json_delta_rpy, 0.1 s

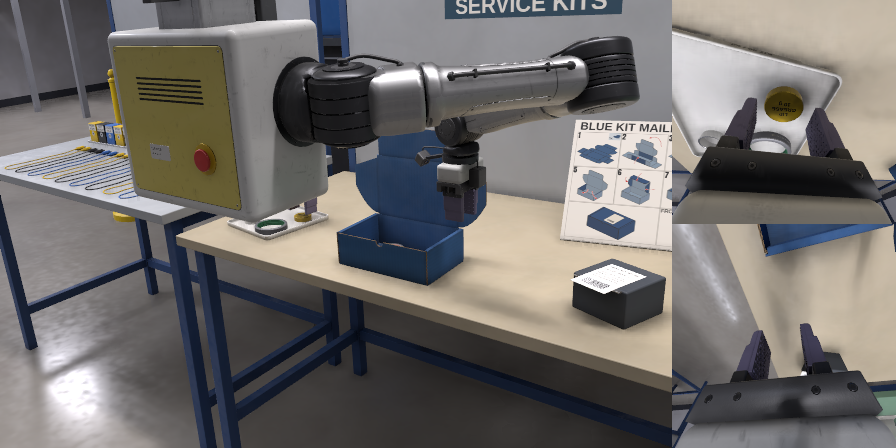R 417 -198 980, 0 0 -100, 100 0 0, 39. L 594 410 842, 0 0 -100, -10 -100 0, 62. Base. Camera -694 -838 1416, 71 62 -33, 64 -77 -7

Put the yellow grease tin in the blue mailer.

{"left": {"position": {"x": -0.6, "y": -0.2, "z": -6.4}}}
